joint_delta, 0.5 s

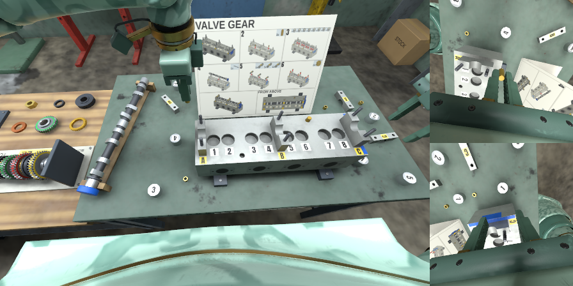R joints 92 95 -80 122 -124 113 80, 345 -450 191, 0 1 -100, -100 0 0, 51. L joints 107 21 -89 103 134 -112 29, 444 45 228, 1 0 -100, 100 0 1, 11. Torso joints 302. Base. Head -3 61. Camera 146 -4 519, 49 -3 -87, -6 -100 0

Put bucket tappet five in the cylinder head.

R496625377424532344373500 L516352477530473574640489 B500500500
